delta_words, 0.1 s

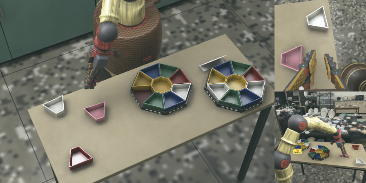R -221 1533 1249, -34 93 -16, -39 2 92, 22. Camera 2439, -1 79 62, 100 1 0

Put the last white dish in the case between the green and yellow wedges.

R left 62 down 2 near 10 tipnear 1 ccw 5
